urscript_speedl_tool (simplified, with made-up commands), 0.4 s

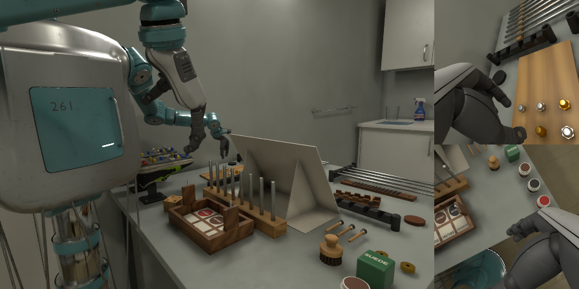R -88 37 443, -49 65 58, 69 70 -21, 96, tips 15 -12 123, 21 106 124, 4 106 125. L 27 303 1297, 0 100 0, -38 0 -93, 21, tips 15 -23 124, 15 -74 126, 6 -44 74. Base. Camera 416, -1 18 98, 100 4 0

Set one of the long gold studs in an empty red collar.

right: speedl(in_tool([0.000, 0.000, 0.000, 0.00, 0.00, 0.00]), a=5)
right: rq_move(0)
right: set_thumb([0.000, 0.000, 0.000])
right: set_index([0.000, 0.000, 0.000])
right: set_middle([0.000, 0.000, 0.000])
left: speedl(in_tool([-0.003, 0.000, 0.120, 0.00, 0.00, 0.18]), a=5)
left: rq_move(213)
left: set_thumb([0.001, -0.006, -0.001])
left: set_index([-0.001, 0.010, -0.001])
left: set_middle([0.000, 0.000, 0.000])
set_base([0.000, 0.000, 0.000])
